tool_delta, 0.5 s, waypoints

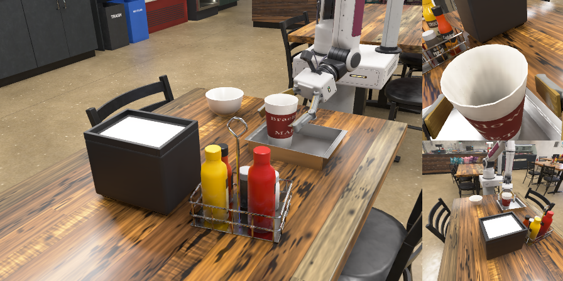R 158 439 984, -74 42 -53, -58 0 81, 116. Camera 519, -2 45 89, 100 5 0

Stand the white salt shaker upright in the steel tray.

R543500469500500500460
